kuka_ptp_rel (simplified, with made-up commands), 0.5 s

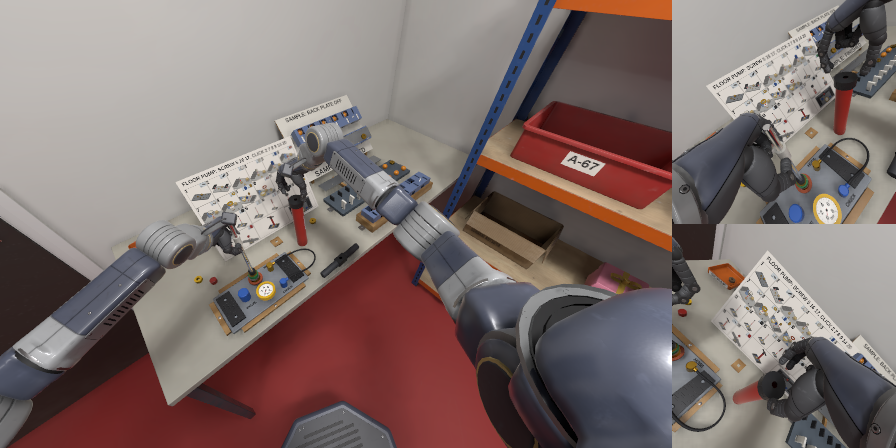R joints 12 69 -49 46 55 -65 -16, 699 -83 1002, 0 0 -100, 81 59 0, 54, tips 15 12 125, 24 81 125, 6 81 125, -10 40 66, -21 39 60. L joints 42 61 -85 91 41 -56 60, 583 95 964, 5 -34 -94, -100 -4 -4, 5, tips 18 -32 106, 18 -60 108, 7 -45 63, -10 -42 56, -22 -41 51. Torso joints 638. Base. Camera 110 -24 1498, 64 -21 -74, -31 -95 0

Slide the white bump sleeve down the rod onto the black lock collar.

R: PTP_REL {A1 -0.01, A2 -0.04, A3 -0.01, A4 -0.03, A5 -0.01, A6 0.06, A7 -0.03}
R: GRIP(54.4)
L: PTP_REL {A1 0.02, A2 -9.57, A3 -5.90, A4 -9.97, A5 -8.63, A6 12.18, A7 -0.80}
L: GRIP(0.0)
L: SET_thumb({thumb_x -1.0, thumb_y 0.7, thumb_z 0.5})
L: SET_ring({ring_x 0.5, ring_y -1.5, ring_z -0.6})
